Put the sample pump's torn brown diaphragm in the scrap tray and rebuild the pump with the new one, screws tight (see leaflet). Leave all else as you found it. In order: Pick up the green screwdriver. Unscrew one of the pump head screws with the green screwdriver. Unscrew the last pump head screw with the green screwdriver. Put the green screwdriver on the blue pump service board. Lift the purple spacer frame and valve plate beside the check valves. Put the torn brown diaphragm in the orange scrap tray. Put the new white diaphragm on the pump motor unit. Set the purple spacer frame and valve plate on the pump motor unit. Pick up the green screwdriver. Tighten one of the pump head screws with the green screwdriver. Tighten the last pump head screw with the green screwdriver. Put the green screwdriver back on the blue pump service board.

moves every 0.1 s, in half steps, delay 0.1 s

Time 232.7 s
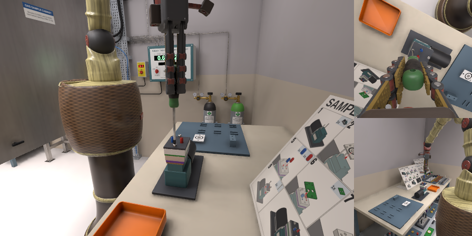C517 R501510359500600500465500594030e447385430

R495500507502380500500
R493500507502380500500
R493500505502380500500
R493500505502380500500
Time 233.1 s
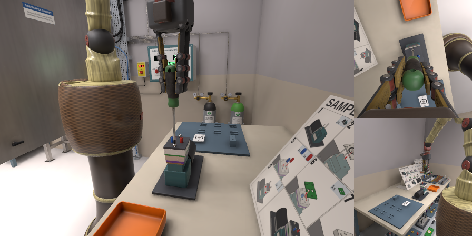C517 R500510359500600499406501533030e447384431

R493500505502380500500
R494500503502380502500
R494500503502380502500
R494500503502380502500
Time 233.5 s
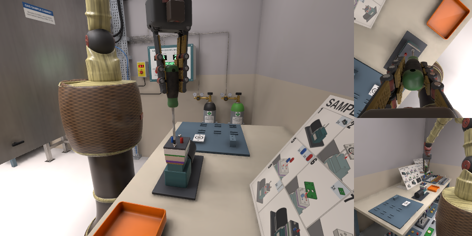C517 R500510359501600499414500449030e446384431

R494500503502380502500
R494500503502380502500
R494500501502380502500
R494500501502382502500
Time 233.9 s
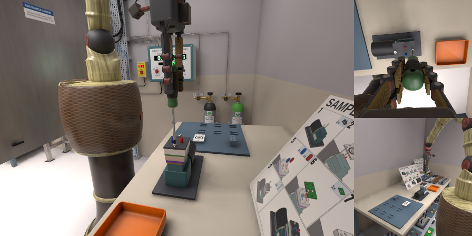C517 R499510359501600500483500401030e446384430

R496500501500382502500
R496500501500380502500
R496500501500380502500
R496498503500388502500
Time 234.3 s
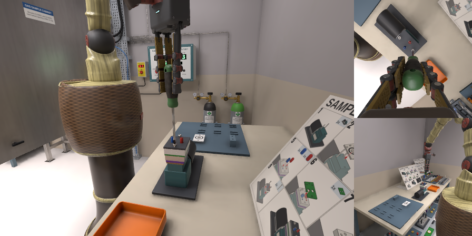C517 R500510358501600500564499423030e447384430

R496492503500428502500
R496484503500480502500
R494482503500542502500
R495488505500592502500
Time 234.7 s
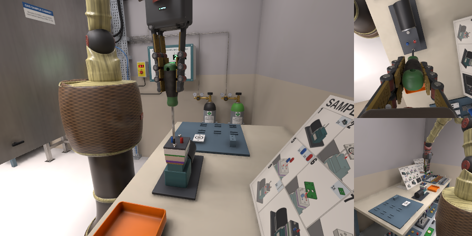C517 R500508358500600500587500451030e446384430

R495496507498614500500
R497496505498618500500
R499496504500618500500
R499496504500616500500
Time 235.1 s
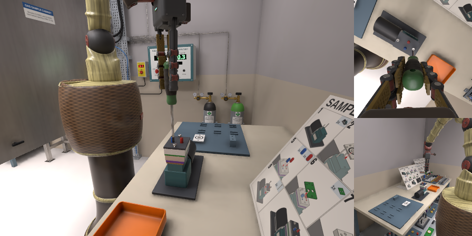C517 R499508359500600500523500403030e446383431

R497496505500616502500
R497494507500618500500
R499494506500618500500
R501496504500618500500
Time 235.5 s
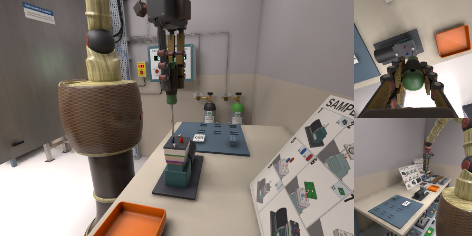C517 R499508359500600500441500419030e446383431

R501496504500618502500
R501496504500618502500
R500496502498618500500
R500496502498618500500
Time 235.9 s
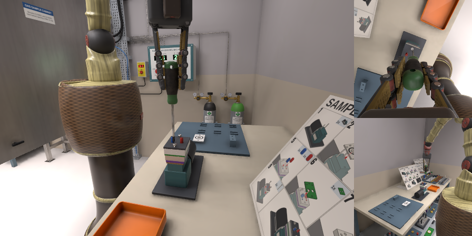C517 R500508359500600501400500493030e446383431

R501496504500616500500
R500496502500616500500
R500496500498618500500
R500496500498618502500
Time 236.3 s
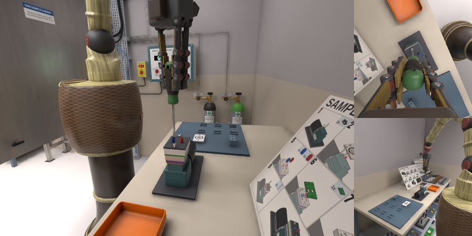C517 R500508359500600500430500571030e447383431

R498496500500618500500
R498496500500618500500
R498496500500618500500
R498496500498610502500
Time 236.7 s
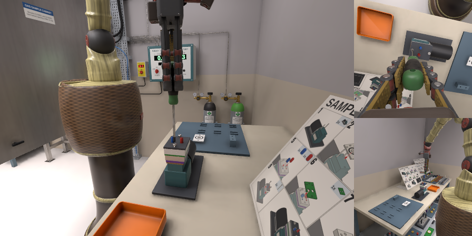C517 R501508359500600501510499600030e447384430

R496504501498570500500
R498512502
R496510503500504500500
R496502503
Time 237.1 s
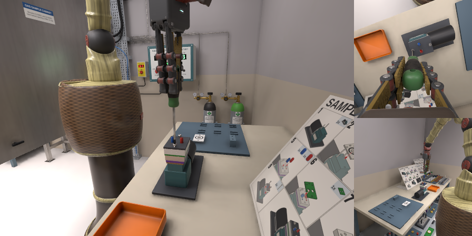C517 R501510358500600500549500587030e447384430

hold
hold
R497500505500452500500
R497500507500402500500
R497502508500382500500
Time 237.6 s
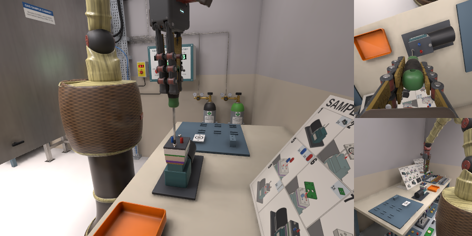C517 R501510358501600500538500592030e447385430

R497500508500380500500
R495500507502380500500
R495500507502380500500
R495500507502382500500
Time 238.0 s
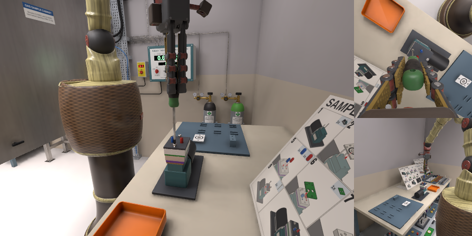C517 R501510359500600499455501589030e447384430

R495500507502380500500
R493500505502380500500
R493500505502380500500
R493500505502380502500
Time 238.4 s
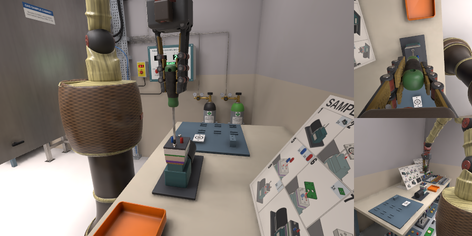C517 R500510359501600499403501523030e447384431

R495500505502380502500
R494500503502380502500
R492500503502380502500
R492500503502380502500
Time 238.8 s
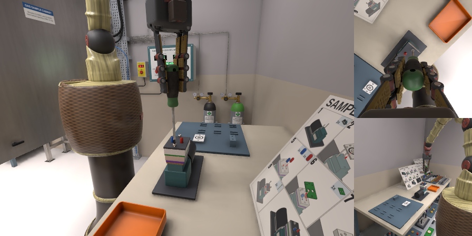C517 R500510359501600499420500440030e446384431

R494500503502382502500
R494500501502382502500
R494500501502380502500
R496500501500380502500
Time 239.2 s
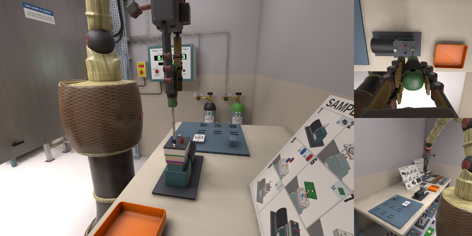C517 R499510359501600500493500400030e446384430

R496500503500380502500
R496500503500380502500
R498498502500388502500
R496492503500428502500
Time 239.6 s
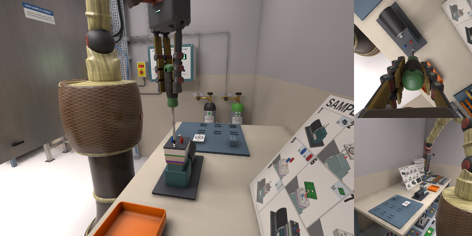C517 R500510358501600500572499431030e446384430

R496484503500480502500
R494482503500542502500
R495488505500592502500
R495494505500614500500
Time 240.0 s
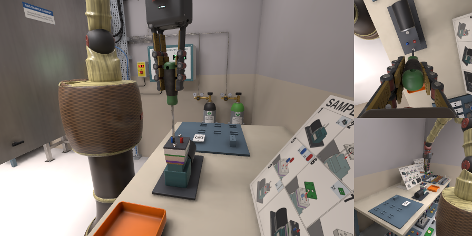C517 R499508358500600500583500444030e446383430

R497496505500616500500
R499496504498616500500
R499496504498618502500
R497496507500618500500
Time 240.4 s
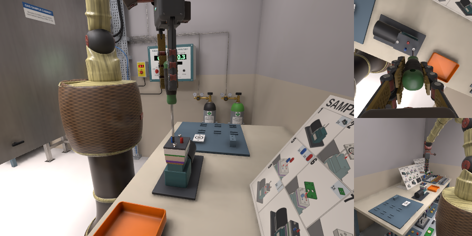C517 R499508359500600500513500401030e446383431

R497496507500618500500
R499496504500618500500
R501496504500618500500
R501496504500618500500
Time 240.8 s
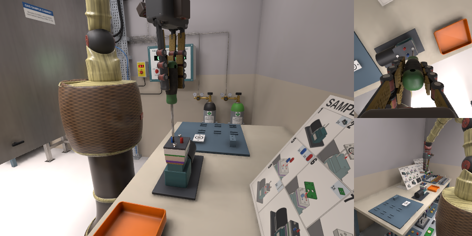C517 R499508359500600500433500426030e446383431

R501496504500618502500
R501496504500616502500
R501496504498616500500
R500494502498618500500
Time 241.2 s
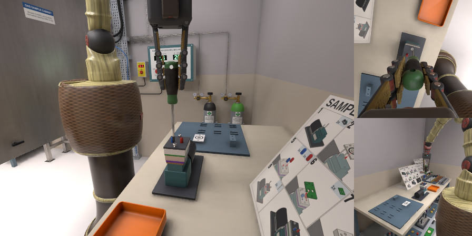C517 R500508360500600501400500504030e447383431

R500494502500618500500
R500496500500618500500
R500496500498618500500
R498496500498618500500
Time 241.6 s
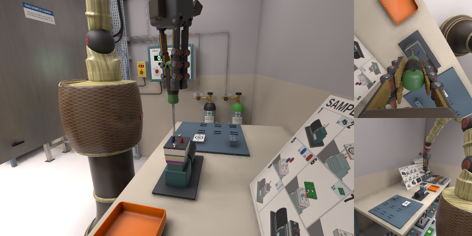C517 R500508359500600501438500579030e447383431

R498496500500618500500
R498496500500618500500
R498496498500610502500
R498504500498568502500
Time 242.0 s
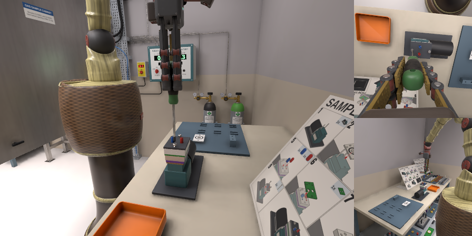C517 R501508359501600500521499598030e447383430

R496512503498526500500
R497510505
Re502522498
hold
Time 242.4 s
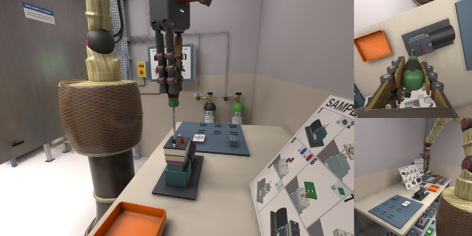C517 R501510359500600500550500587030e447384430

hold
R499500504502452500500
R499502504502404500500
R499502506500384500500
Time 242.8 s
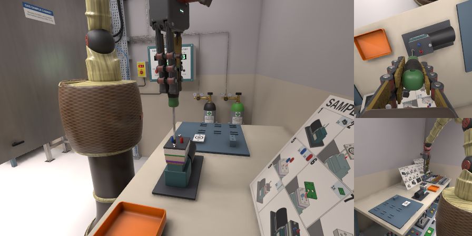C517 R501509358500600500538500592030e447385430

R497502508500384500500
R495502507502384500500
R495502507502382500500
R493500507502382500500
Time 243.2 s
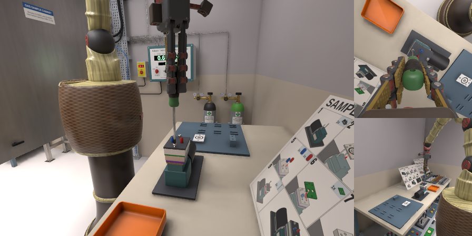C517 R501509359500600499457501590030e447385431

R493500507502382500500
R493500505502382500500
R493500505502384500500
R493500505502384502500
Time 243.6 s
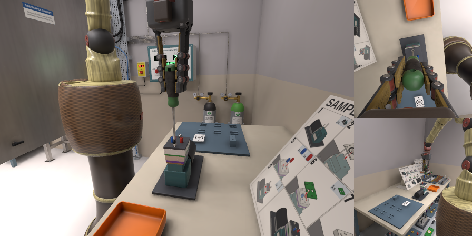C517 R500509359501600499404501526030e446384431

R495500505502382502500
R494500503502382502500
R492500503502382502500
R492500503502382502500
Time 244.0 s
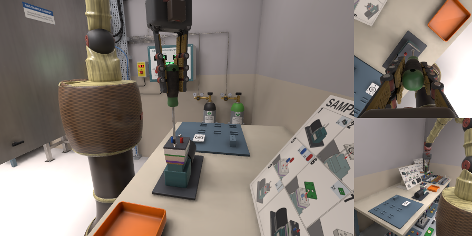C517 R500509359501600499417500445030e446384431

R494500503502384502500
R494500501502384502500
R494500501500382502500
R496500501500382502500
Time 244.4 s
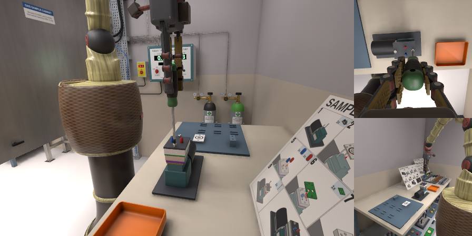C517 R499509359501600500486500401030e446384431

R496500503500382502500
R498500500500382502500
R498500502500384502500
R498500502500384500500
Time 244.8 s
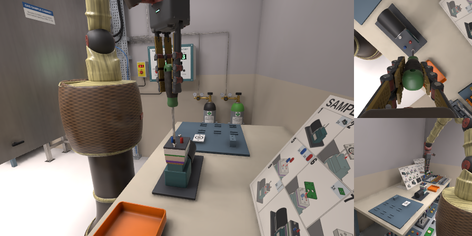C517 R500509358501600500566500425030e446385430

R498500502500384500500
R498500502500382500500
R499500504500390500500
R499500504500430500500
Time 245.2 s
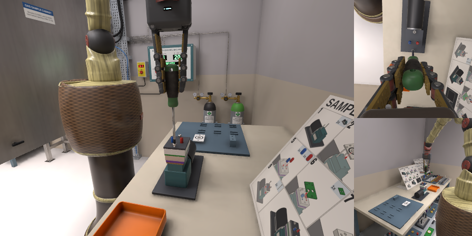C517 R500509358500600500600500500030e447385430

hold
R496500503
hold
R496496503
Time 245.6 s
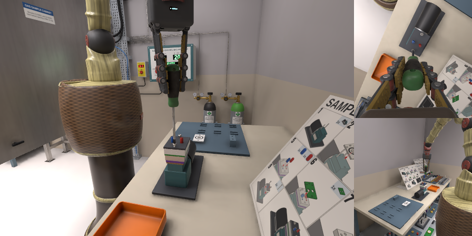C517 R500509358500600500595500530030e447385430

R499474504
R501452510500504500500
R521456531500522500500
R541478557500542500500
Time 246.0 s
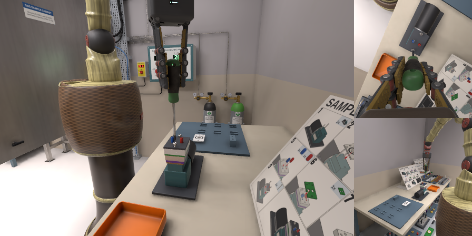C517 R501505358500600500596500529030e446383432

R560492576498558502500
R569496585500568502500
R572498589500570500500
R569496587500572498500
